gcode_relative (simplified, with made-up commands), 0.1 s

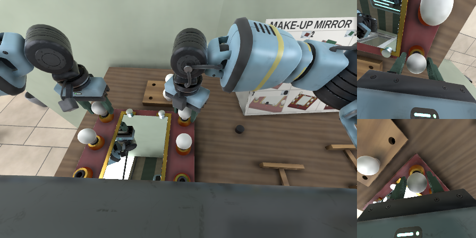R 449 -10 870, 0 0 -100, -52 -85 0, 52. L 452 270 872, 0 0 -100, -3 100 0, 52. Base. Camera 201 2 1238, 52 2 -85, 4 -100 0

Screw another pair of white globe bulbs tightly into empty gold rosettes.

T1 G91 G1 X0.0 Y0.0 Z0.0 A0.1 B0.0 C12.3 S58.5
T2 G91 G1 X0.0 Y0.0 Z0.0 A0.2 B-0.1 C12.6 S52.1
